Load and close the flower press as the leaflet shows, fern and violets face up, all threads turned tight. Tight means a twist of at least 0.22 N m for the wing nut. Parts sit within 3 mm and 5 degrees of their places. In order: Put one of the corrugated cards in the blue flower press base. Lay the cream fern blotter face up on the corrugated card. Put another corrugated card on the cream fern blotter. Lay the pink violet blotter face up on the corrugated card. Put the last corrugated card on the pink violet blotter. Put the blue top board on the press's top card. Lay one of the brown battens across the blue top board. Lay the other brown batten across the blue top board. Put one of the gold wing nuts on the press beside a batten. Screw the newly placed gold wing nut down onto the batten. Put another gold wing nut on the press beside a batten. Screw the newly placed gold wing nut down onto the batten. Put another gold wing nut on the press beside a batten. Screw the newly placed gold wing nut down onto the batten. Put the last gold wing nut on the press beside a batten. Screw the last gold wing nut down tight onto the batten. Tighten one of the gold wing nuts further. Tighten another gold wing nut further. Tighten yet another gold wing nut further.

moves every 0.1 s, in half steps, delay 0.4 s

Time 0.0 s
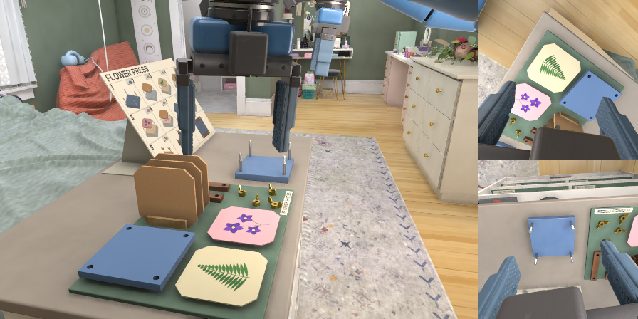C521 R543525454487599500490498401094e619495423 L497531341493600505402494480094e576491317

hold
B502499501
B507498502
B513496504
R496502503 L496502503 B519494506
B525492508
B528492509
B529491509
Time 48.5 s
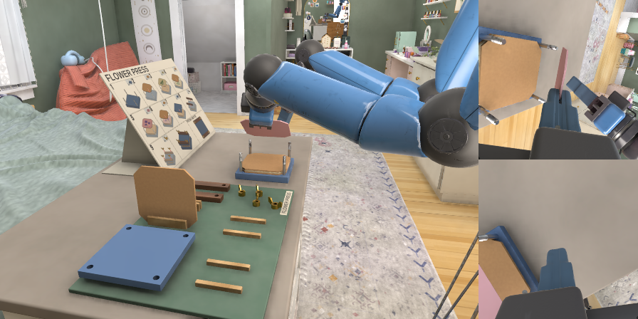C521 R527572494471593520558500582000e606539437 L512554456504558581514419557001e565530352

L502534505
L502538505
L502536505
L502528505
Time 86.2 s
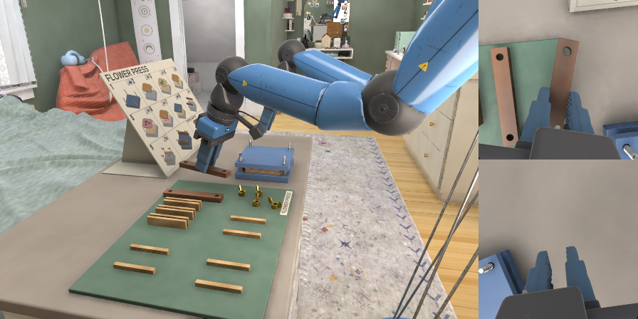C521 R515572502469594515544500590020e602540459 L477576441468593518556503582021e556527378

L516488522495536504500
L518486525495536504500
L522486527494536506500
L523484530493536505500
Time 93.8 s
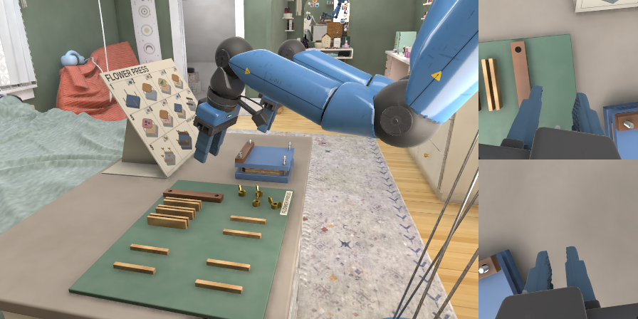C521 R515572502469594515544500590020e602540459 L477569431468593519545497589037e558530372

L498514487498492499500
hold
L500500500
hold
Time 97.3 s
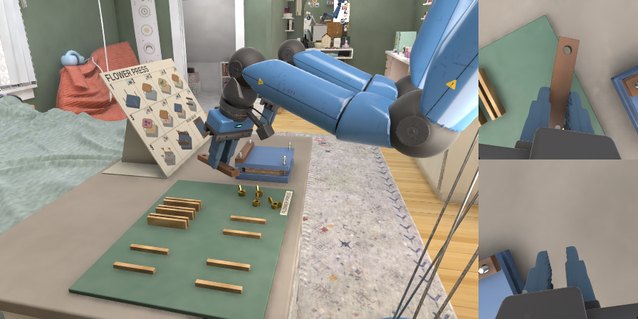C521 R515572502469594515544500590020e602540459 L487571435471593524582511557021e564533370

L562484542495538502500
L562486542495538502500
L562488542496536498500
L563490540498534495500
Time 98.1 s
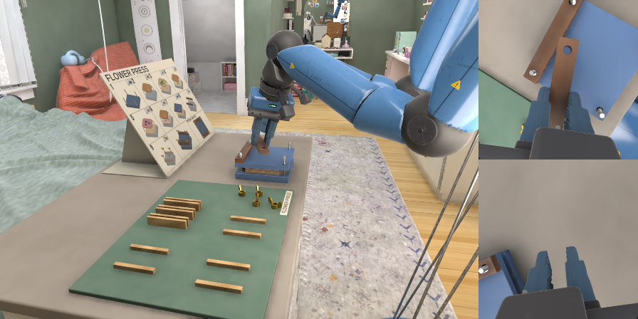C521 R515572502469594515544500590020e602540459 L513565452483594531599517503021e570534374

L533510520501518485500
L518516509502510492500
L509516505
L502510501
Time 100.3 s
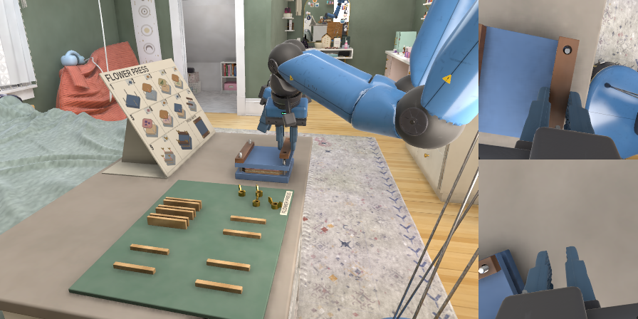C521 R515572502469594515544500590020e602540459 L528573461508594533597500476021e570532378

L500510500
L500506500
L500504500
hold
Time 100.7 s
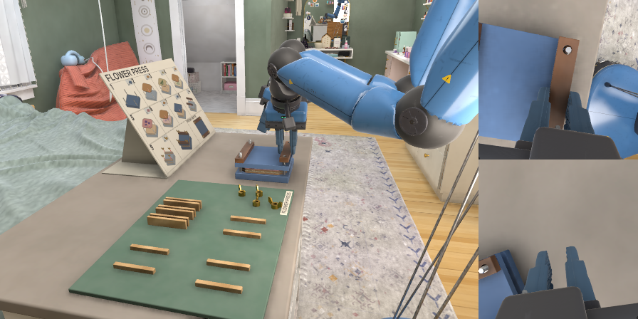C521 R515572502469594515544500590020e602540459 L528575461508594532597499476021e570532378

hold
hold
L500500500499500502513
hold
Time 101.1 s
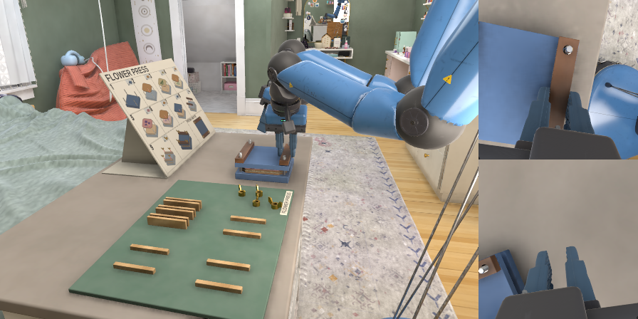C521 R515572502469594515544500590020e602540459 L528576461508594533597499476021e570533378

L500502500500500500500
hold
hold
hold
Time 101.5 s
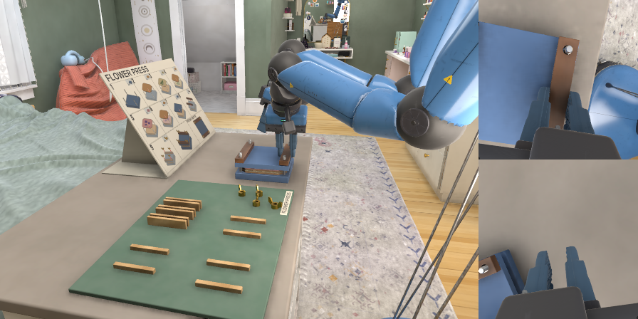C521 R515572502469594515544500590020e602540459 L528576461508594533597500476021e570533378

hold
L502494501
L502488501
L500476500
L501464498
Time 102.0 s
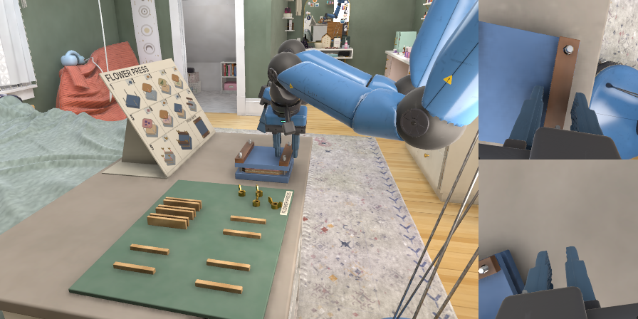C521 R515572502469594515544500590020e602540459 L528577461508594533597500476034e570533378

L500462500
L500470500
L500482500
hold
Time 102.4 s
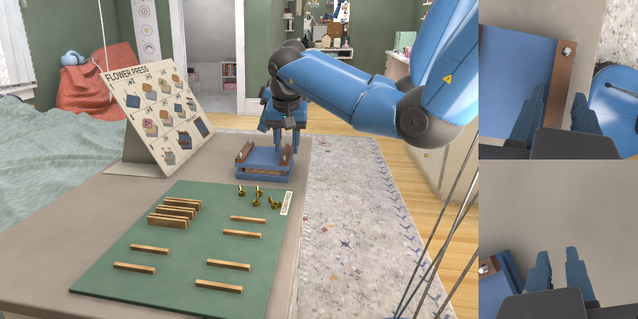C521 R515572502469594515544500590020e602540459 L528572461508594533597500476034e570532378

hold
hold
hold
R500498500
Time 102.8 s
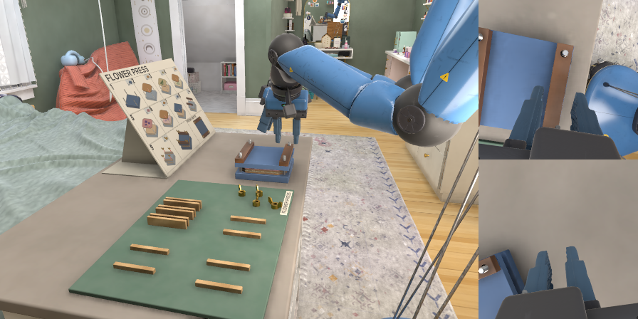C521 R515572502469594515544500590020e602540459 L528567461508594533597500476034e569532379

R500488500e499490502 L500490500e500490500
R500474500e500474500 L500474500e500472500
R500460500e499460502 L501458498e500460500
R500450500e497458501 L501450498e499456502
R500448500e497458501 L501450498e499458502
R500454500e497460501 L500454500e499458502
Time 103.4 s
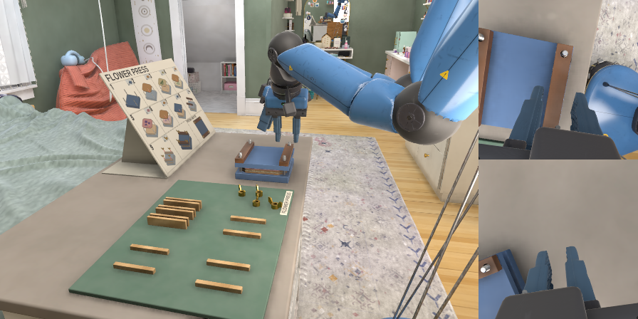C521 R515569502469594515544500590020e602537459 L528565461508594533597500476034e569529379

R500458500e500460500 L500460500e499460502
R500462500e500460500 L500462500e500460500
R500470500e503460499 L500470500e501460498
R500484500e503472499 L502484501e501472498
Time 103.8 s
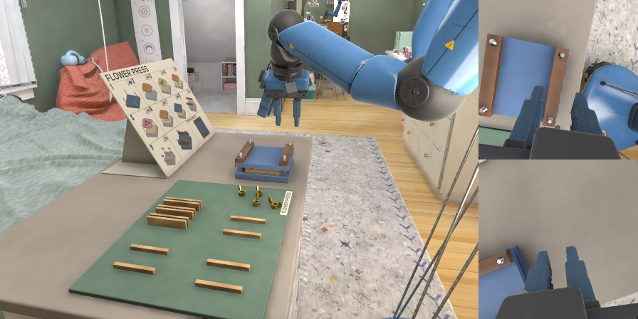C521 R515558502469594515544500590020e602528459 L528554461508594533597500476034e569520379

hold
hold
hold
hold
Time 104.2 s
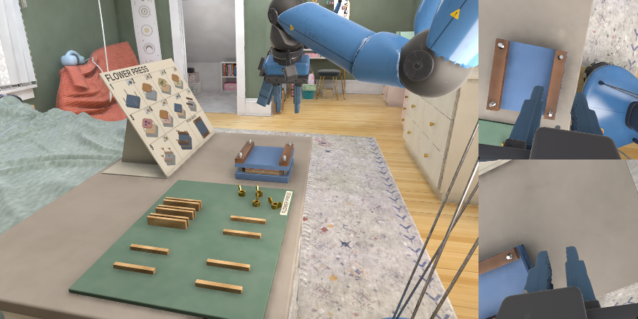C521 R515552502469594515544500590020e602519459 L528548461508594533597500476034e569512379

L496502491498496499496
L491508482496492498500
L486516467492484498500
L480522453490474497500
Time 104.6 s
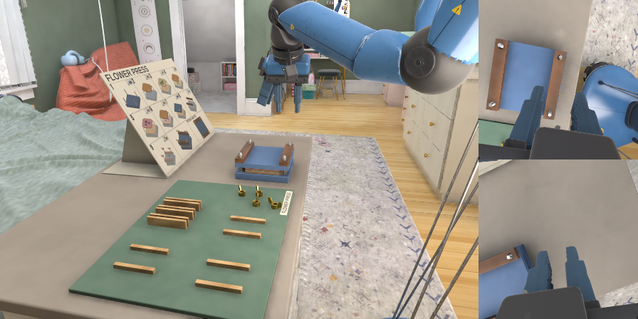C521 R515552502469594515544500590020e602520459 L528548461508594533597500476034e569512379

L475528444488470496500
L477532440488468496500
L477532440488466496500
L480534440487466495500
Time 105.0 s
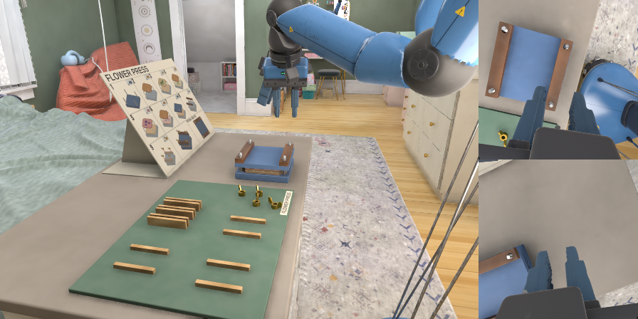C521 R515552502469594515544500590020e602520459 L525551454506596529599497489030e569513376

L483536439486466497500
L486538436488466498500
L487538434488466498500
L490540434488466498500
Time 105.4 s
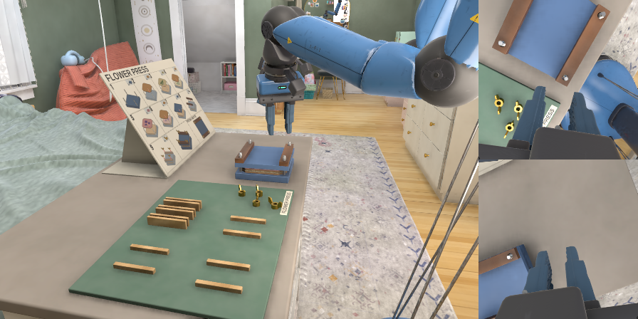C521 R515552502469594515544500590020e602520459 L520559441503598521599494515030e571515370

L490542434487466500500
L492542437487466500500
L496538444488468498500
L498534449489472499500
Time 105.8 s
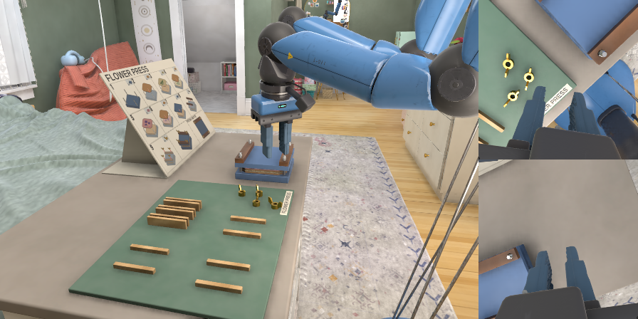C521 R515552502469594515544500590020e602520459 L517567426501599512591495541030e574518364

L498524465491482500500
L500516479496488500500
L500506491
hold
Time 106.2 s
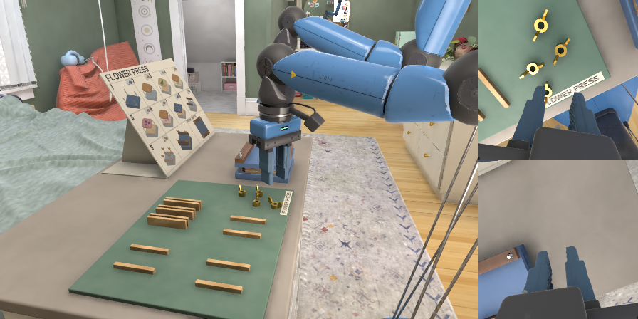C521 R515552502469594515544500590020e602520459 L515576413500600503578499562030e576519360

L500498500
hold
L500500500
L500506500498500499500
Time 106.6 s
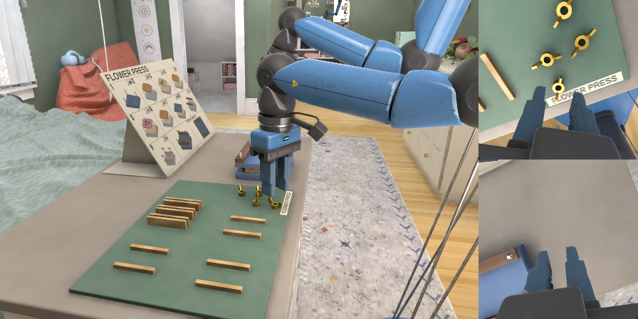C521 R515552502469594515544500590020e602520459 L515578410500600501575500566030e577519359

L500512500498498499500
L502522501500496500500
L502528501500496500500
L503528499
L500524500500500500478
L500516500
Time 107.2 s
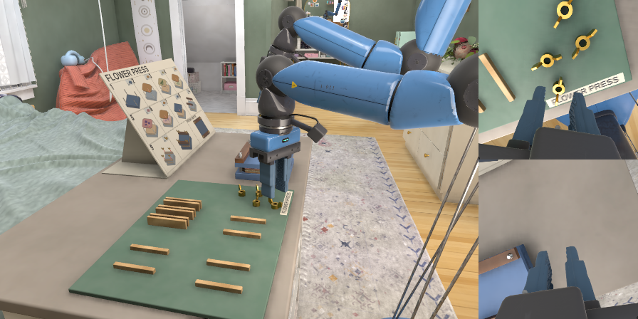C521 R515552502469594515544500590020e602520459 L515580410500600500574500567030e577519359

L500508500
L500504500
hold
hold
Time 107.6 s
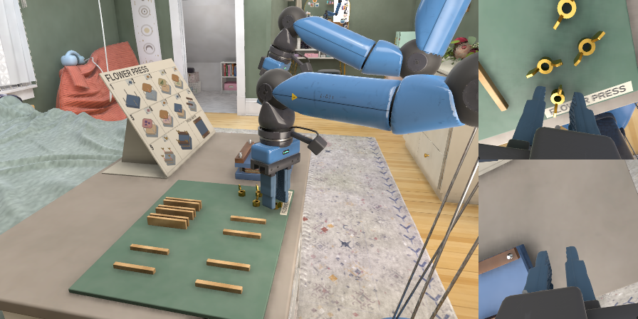C521 R515552502469594515544500590020e602520459 L516586410501600499573500568030e576519360

hold
hold
L500492500
L500484500
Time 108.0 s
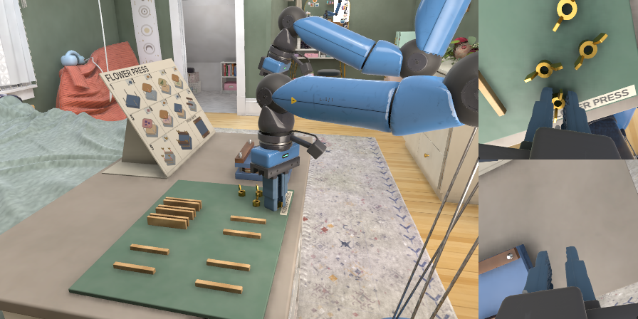C521 R515552502469594515544500590020e602520459 L515587410501600500573500568015e576519360

L501472503500498500500
L502460510500494500500
L504456531500486500500
L506458553500476500500
L509462568500470500500
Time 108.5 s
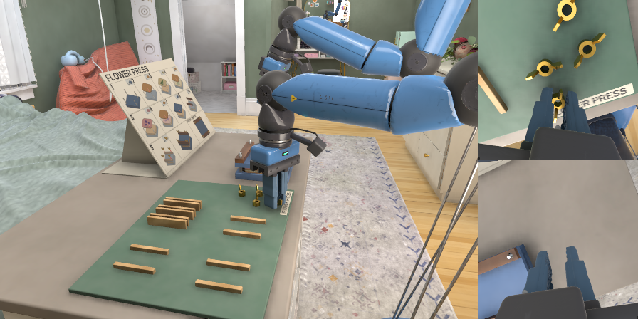C521 R515552502469594515544500590020e602520459 L515585410501600500573500568015e576519360

L512464576500468500500
L514466580500466500500
L521468581500466500500
L526472579500466500500
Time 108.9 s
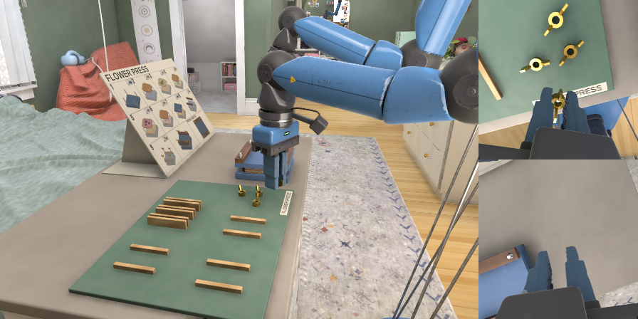C521 R515552502469594515544500590020e602520459 L516576419500600500563500578015e574517365

L528478576502468501500
L522490557503476499500
L513500532501482498500
L504504514500470500500
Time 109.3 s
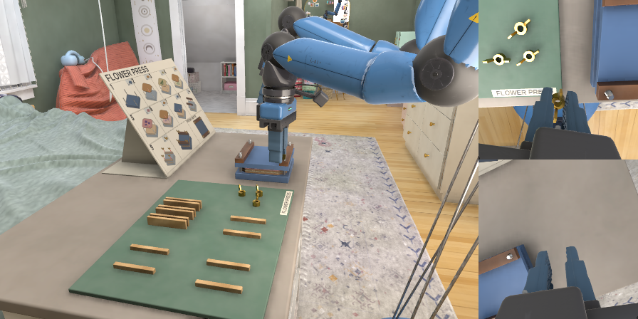C521 R515552502469594515544500590020e602520459 L520568437500600499541501591015e570513376

L501502503502452501500
L501502498502432501500
L501502498500418500500
L500502500500412500500
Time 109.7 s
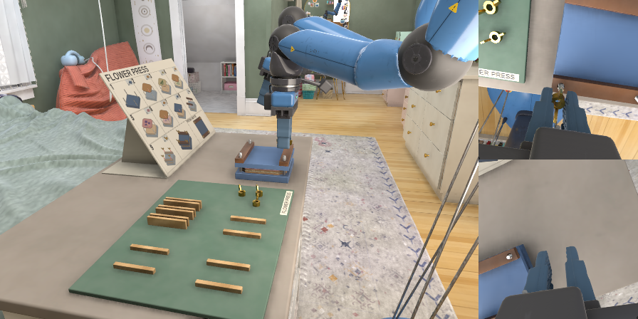C521 R515552503469594515544500590020e602520459 L524567448500600499522501598015e569510382

L500502500500410500500
L500504500500410500500
L500502500500414500500
L500502500500424500500
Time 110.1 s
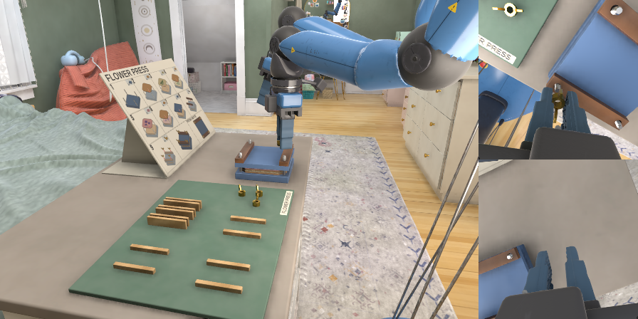C521 R515552502469594515544500590020e602520459 L525568448500600500468500595015e569511382

L501502498500438500500
L500500500500454500500
L500500500500468500500
L500500500500484500500
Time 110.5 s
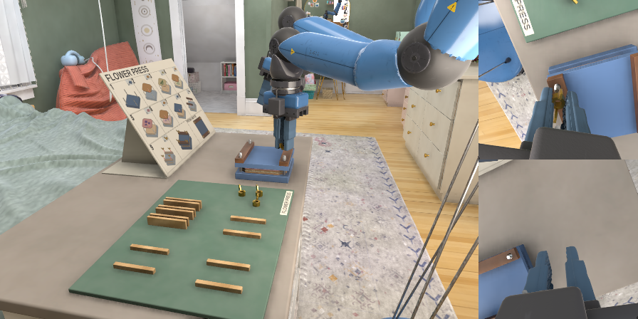C521 R515552502469594515544500590020e602520459 L524568448500600500416500554015e569511382

hold
hold
L502502501
L502504501
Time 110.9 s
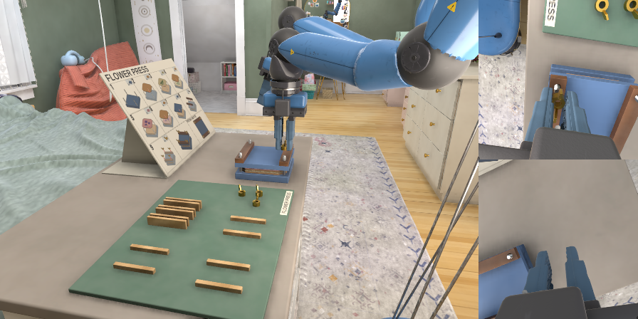C521 R515552502469594515544500590020e602520459 L524569448500600500403501525015e569511382

L501508498
L501512498501500503500
L501514498
L500512500
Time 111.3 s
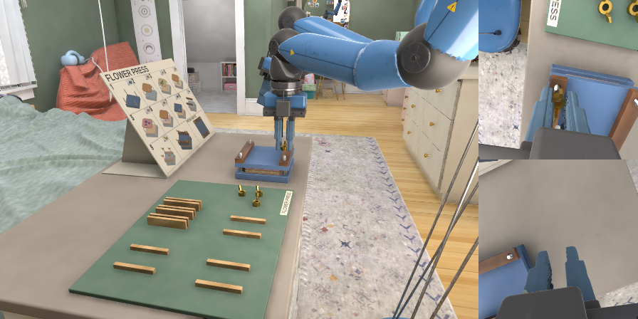C521 R515552502469594515544500590020e602520459 L525569448501600500403501524015e569511382

L500510500
L500508500
L500508500
L500506500
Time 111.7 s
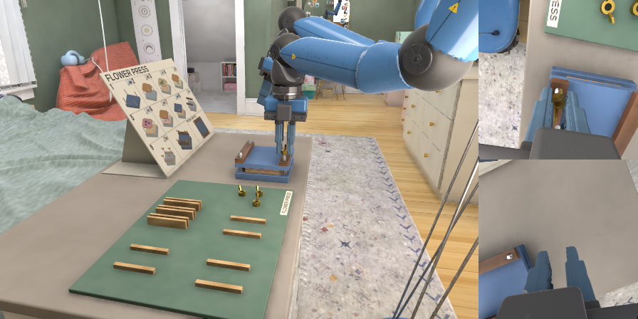C521 R515552502469594515544500590020e602520459 L525572447499600500403500524015e570511381

hold
hold
L500502500500528500506
L500502500500560500500
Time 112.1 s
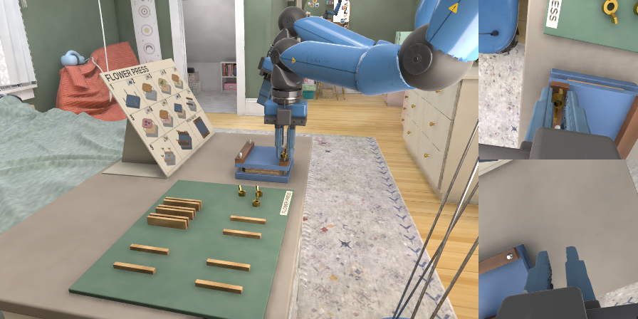C521 R515552502469594515544500590020e602520459 L525574447499600500403499524015e569511381

L500502500500584500500
L500502500500598500500
L500502500500606500500
L500502500500608500500
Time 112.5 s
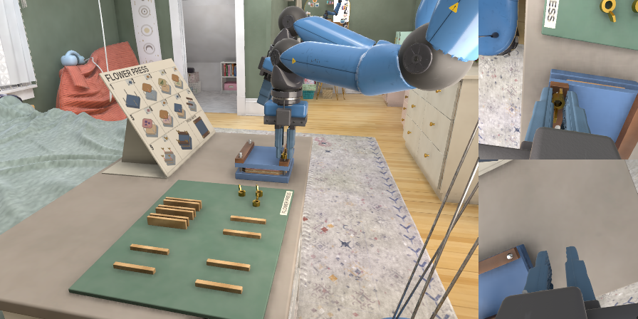C521 R515552502469594515544500590020e602520459 L525574447499600500408499539015e570511381

L500502500500608500500
L500502500498606499500
L500502500497606501500
L500500500499608502500
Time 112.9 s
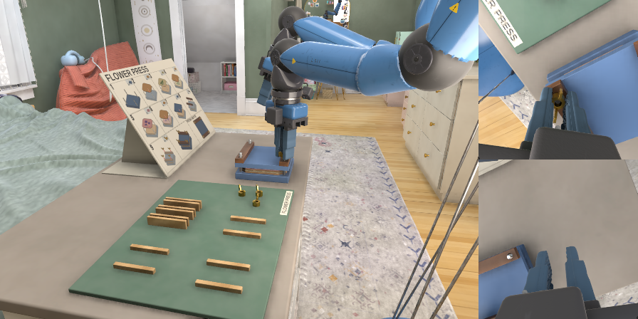C521 R515552502469594515544500590020e602520459 L525574447499600500459499591015e569511381

L500500500500608500500
L500500500500606500500
L500500500500606500500
L500500500500606500500
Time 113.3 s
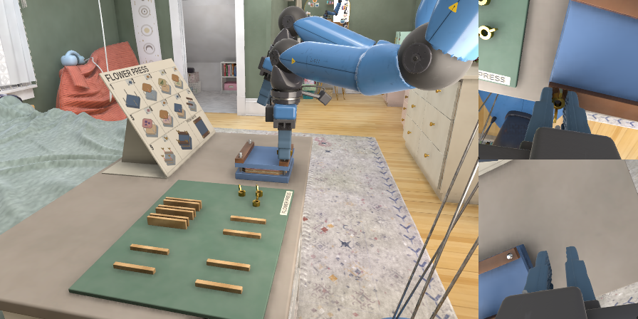C521 R515552502469594515544500590020e602520459 L525574447499600500538500592015e570511381

L500500500500606500500
L500500500499606502500
L500500500499606502500
L500500500499606502500
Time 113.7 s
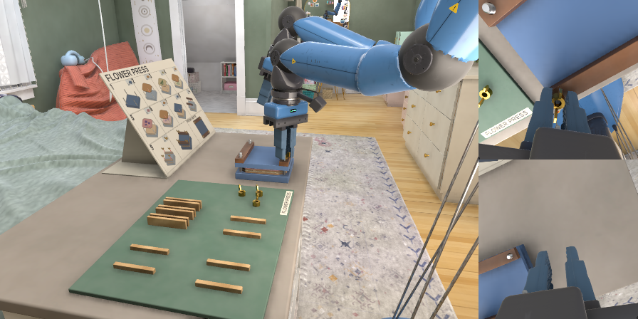C521 R515552502469594515544500590020e602520459 L525574448500600500594500535015e569511381

L500500500500606500500
L500500500500606500500
L500500500499606502500
L500500500499606502500
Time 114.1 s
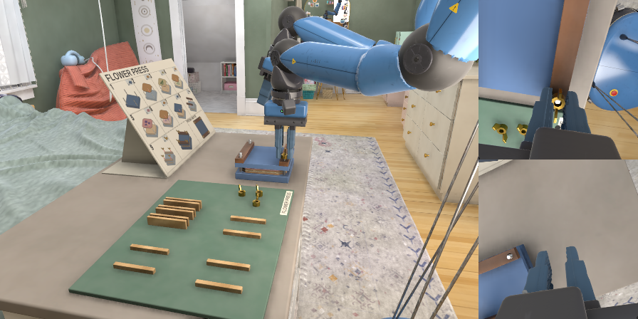C521 R515552502469594515544500590020e602520459 L525574448500600500590501456015e570511381

L500498500500606500500
L500498500500604500500
L500498500500592500500
L500498500499574502500
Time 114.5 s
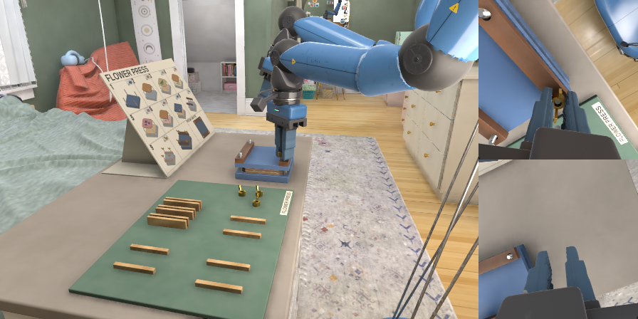C521 R515552502469594515544500590020e602520459 L525574447499600500529500404015e570511381

L500498500499554502500
L500498500500536500531
L500498500500520500500
hold
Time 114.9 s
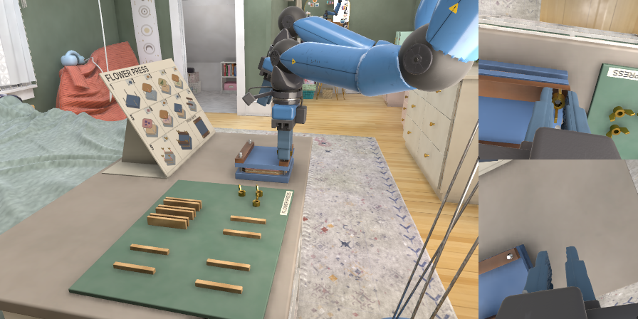C521 R515552502469594515544500590020e602520459 L525574447500600500457500410015e570511381

hold
hold
hold
hold
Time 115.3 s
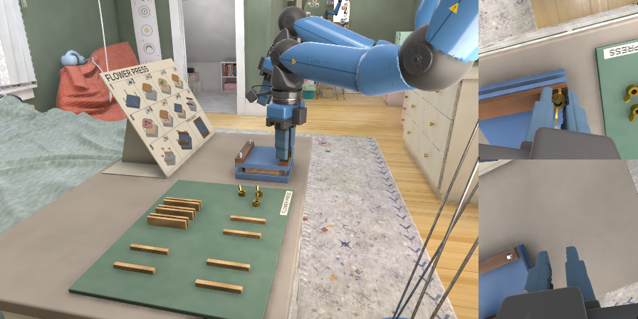C521 R515552502469594515544500590020e602520459 L525574447499600500437500422015e570511381

hold
L500500500500494500500
L500500500500470500500
L500500500501442498500
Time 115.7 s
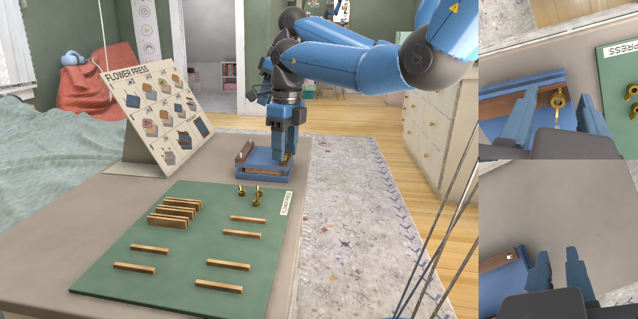C521 R515552502469594515544500590020e602520459 L525574448499600500437500422046e570511381

L501500498501418498500
L500500500500400500500
L502500501500394500500
L502498501500392500500
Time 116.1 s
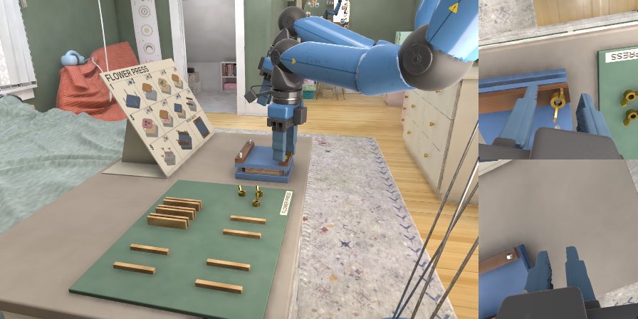C521 R515552502469594515544500590020e602520459 L525574448500600500457500410046e569511381

L500498500500392500500
L500500500500392500500
L500500500500392500500
L500500500500392500500
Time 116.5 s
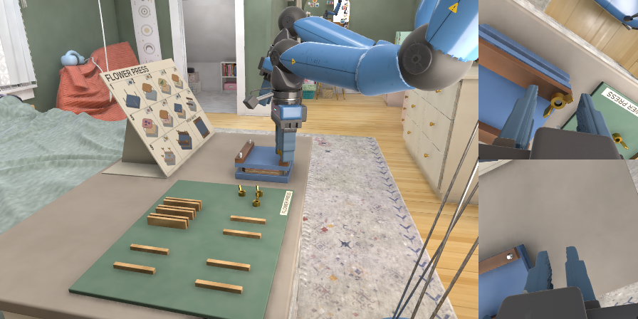C521 R515552502469594515544500590020e602520459 L525574448500600500534500406046e569511381

L500500500500392500500
L501500498502392501500
L501498498502392501500
L500498500501392498500
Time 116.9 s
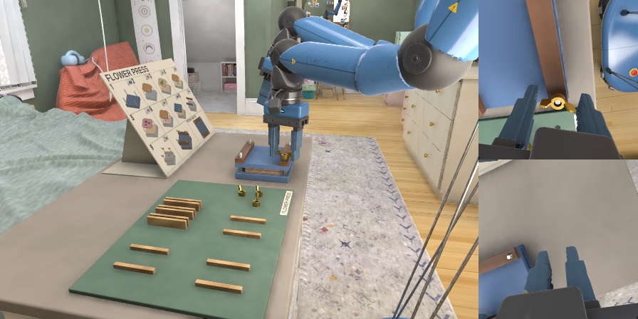C521 R515552502469594515544500590020e602520459 L525574448500600500593500462046e569511381

L500500500501392498500
L500500500500392500500
L500500500500392500500
L500498500500392500500
